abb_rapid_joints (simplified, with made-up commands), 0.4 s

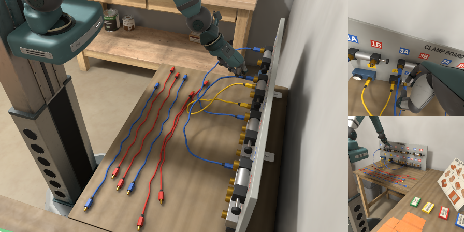R joints -10 41 109 -5 39, 629 133 237, 2 39 -92, 93 -35 -13, 12, tips 17 28 106, 18 66 108, 6 44 74. Torso joints 862. Base. Camera 694 -741 874, -21 67 -71, 95 30 0
MoveAbsJ [-10.0,41.0,108.9,-5.4,39.1], v10, fine, tool0;
g_MoveTo 12.3;
Set_thumb [17.4,27.6,106.3];
Set_index [17.8,66.2,107.9];
Set_middle [6.0,43.5,74.1];
Set_torso [861.6];
Set_base [0.0,0.0,0.0];

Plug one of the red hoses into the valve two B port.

MoveAbsJ [-11.5,39.8,111.4,-9.3,23.1], v40, fine, tool0;
Set_thumb [17.4,27.1,106.7];
Set_index [17.8,66.0,107.9];
Set_middle [6.0,43.6,74.3];
Set_base [0.2,0.0,0.0];
